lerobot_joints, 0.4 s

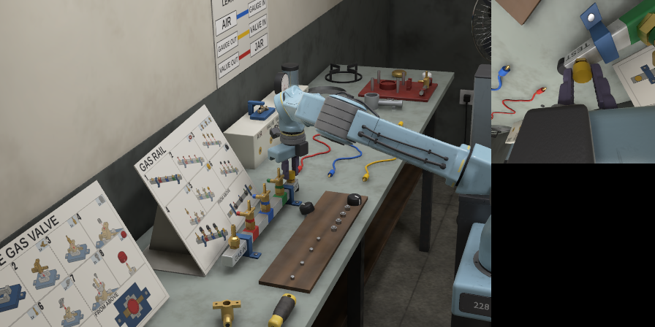R joints 89 72 -64 65 36 89 122, -215 -599 73, -1 0 -100, 91 -42 0, 25. Torso joints 531. Base. Camera 1588 69 925, -84 -38 -39, -39 92 -5
{"j1.pos": 89.1, "j2.pos": 72.4, "j3.pos": -63.8, "j4.pos": 64.6, "j5.pos": 35.7, "j6.pos": 89.4, "j7.pos": 122.3, "grip.pos": 34, "t1.pos": 530.6, "forward.pos": 0.0, "left.pos": 0.0, "turn_left.pos": 0.0}

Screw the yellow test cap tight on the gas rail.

{"j1.pos": 86.0, "j2.pos": 75.8, "j3.pos": -72.1, "j4.pos": 67.7, "j5.pos": 41.6, "j6.pos": 94.8, "j7.pos": 155.3, "grip.pos": 48, "t1.pos": 530.6, "forward.pos": -0.1, "left.pos": 0.0, "turn_left.pos": 0.0}
